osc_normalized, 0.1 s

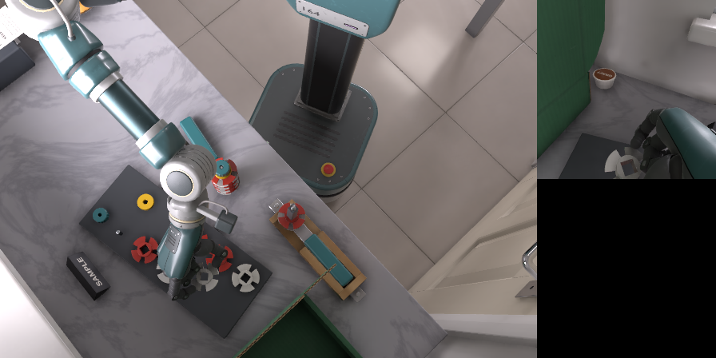R 602 -10 66, 15 47 -87, 95 -32 -1, 29, tips 17 17 107, 16 78 108, 6 44 67, -10 40 59, -21 40 54. Camera 609 119 981, -23 -11 -97, -40 92 -1

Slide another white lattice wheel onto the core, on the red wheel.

[-0.081, 0.037, 0.058, 0.024, -0.016, -0.113, 0.71, 0.000, 0.000, 0.000, 0.000, 0.000, 0.000, 0.000, 0.000, 0.000, 0.000, 0.000, 0.000, 0.000, 0.000, 0.000]
